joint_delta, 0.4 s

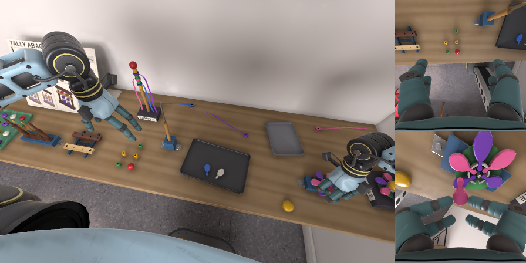R joints 92 66 -123 101 -94 77 -85, 373 -379 62, -27 -15 -95, 50 -86 -1, 20, tips 19 -18 109, 19 19 109, -19 16 108, -19 -16 108. L joints 32 87 -27 132 -88 96 -47, 347 322 244, 0 0 -100, 0 -100 0, 112, tips 19 66 131, 19 -66 131, -19 -66 131, -19 66 131. Torso joints 735. Base. Camera 122 18 644, 56 14 -82, 24 -97 0

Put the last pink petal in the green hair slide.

R469512502443483475421497t500501499i500499499m500501500r500499500 L500499500500500501500500 B500500500
